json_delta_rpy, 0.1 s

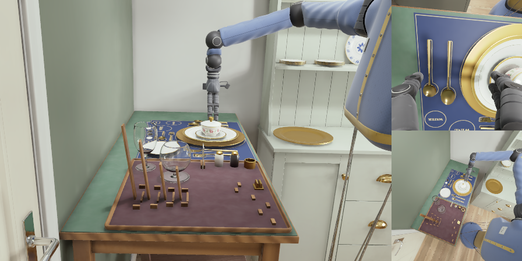R 670 -657 75, -2 5 -100, -18 98 5, 152, tips 0 -88 178, 15 87 179, -15 87 179. Base. Camera 474 1110 510, 15 -95 -28, -99 -16 3

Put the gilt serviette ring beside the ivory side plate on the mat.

{"arm": {"thumb": {"thumb_x": 0.0, "thumb_y": -1.0, "thumb_z": -0.4}}}
